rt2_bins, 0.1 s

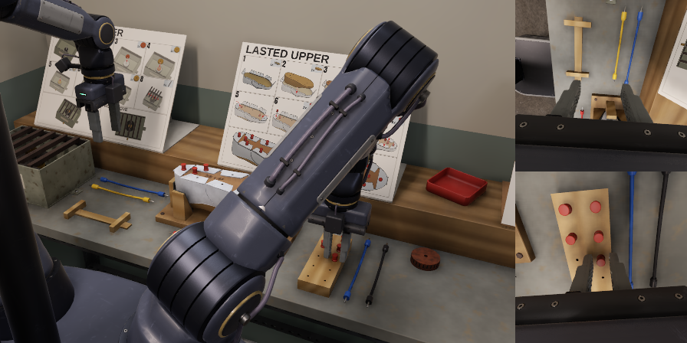R 474 -258 42, 0 0 -100, 1 -100 0, 22. L 485 289 200, 0 0 -100, 100 1 0, 54. Base. Camera -352 -447 689, 80 35 -49, 40 -91 1

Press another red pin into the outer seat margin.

0 128 128 128 128 128 128 205 128 128 128 128 128 128 129 128 128 128
